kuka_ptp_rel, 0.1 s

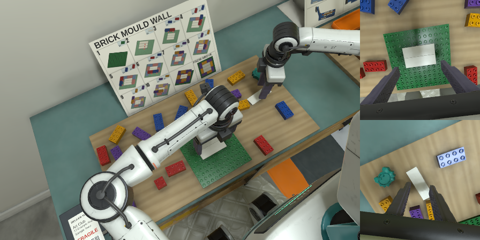R joints 87 55 -87 103 -92 91 -5, 461 -275 65, 0 0 -100, -80 60 0, 45. L joints 96 14 -91 101 96 -89 82, 392 -1 101, 1 0 -100, -9 -100 0, 100. Torso joints 323. Base. Camera 206 196 834, 39 -19 -90, -56 -83 -6

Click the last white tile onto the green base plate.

R: PTP_REL {A1 0.04, A2 0.03, A3 -0.34, A4 0.01, A5 -0.06, A6 -0.32, A7 -4.36}
L: PTP_REL {A1 -0.10, A2 -0.02, A3 -0.09, A4 0.01, A5 -0.12, A6 0.09, A7 0.03}
SET_torso({t1 1.1})
